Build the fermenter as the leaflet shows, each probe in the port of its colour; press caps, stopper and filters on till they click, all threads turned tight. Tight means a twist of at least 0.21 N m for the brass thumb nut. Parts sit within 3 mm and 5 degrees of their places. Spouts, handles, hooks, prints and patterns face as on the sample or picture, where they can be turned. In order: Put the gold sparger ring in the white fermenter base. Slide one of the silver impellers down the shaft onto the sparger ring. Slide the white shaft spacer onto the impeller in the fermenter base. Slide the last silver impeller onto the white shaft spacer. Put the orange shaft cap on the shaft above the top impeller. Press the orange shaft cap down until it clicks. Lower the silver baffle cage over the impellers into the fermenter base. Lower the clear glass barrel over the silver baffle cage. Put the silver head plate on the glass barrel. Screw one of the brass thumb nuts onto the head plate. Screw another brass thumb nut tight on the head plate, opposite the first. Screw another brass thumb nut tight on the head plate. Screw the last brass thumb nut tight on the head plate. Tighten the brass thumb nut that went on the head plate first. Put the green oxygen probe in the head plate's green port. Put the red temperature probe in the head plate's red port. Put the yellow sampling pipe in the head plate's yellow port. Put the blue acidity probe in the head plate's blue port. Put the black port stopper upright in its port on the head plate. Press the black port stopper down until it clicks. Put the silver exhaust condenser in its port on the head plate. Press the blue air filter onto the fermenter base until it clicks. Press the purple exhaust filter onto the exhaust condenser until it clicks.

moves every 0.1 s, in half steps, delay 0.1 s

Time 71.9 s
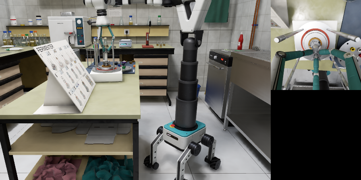C518 R457533577505600503543495590023t500482699i515510698m485510699e472449661

hold
Rt500499500
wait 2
R504482499
R504464499
R504432499
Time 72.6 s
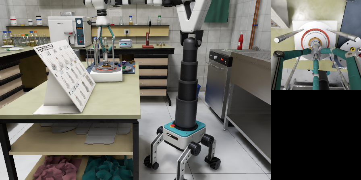C518 R457533577505600503543495590030t500479699i518511699m482511700e472449661

R504404501
R504374504500496500500
R510362513500488500500
R526370542500464497500e512454542
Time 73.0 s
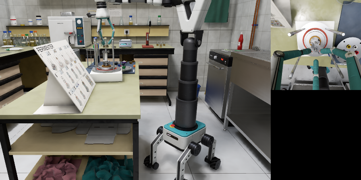C518 R457520577505600503543495590030t500479699i518511699m482511700e473444662

R545394574500438497500
R561444607500412497500
R570492623500396497500
R574536630501390496500
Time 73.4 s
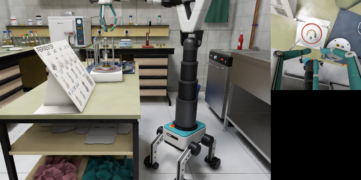C518 R462502586505600504516496599030t500479699i518511699m482511700e475438671

R574560630500388494500
R573576629501390493500
R571584625501392493500
R570590621501394493500
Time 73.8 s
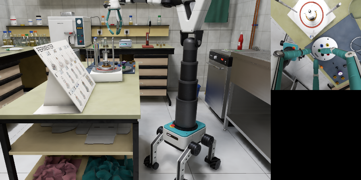C518 R474510608504600506456496590030t500479699i518511699m482511700e482444691

R570594618501396493500
R570596618503398491500
R568596616503400491500
R567600615503402491500
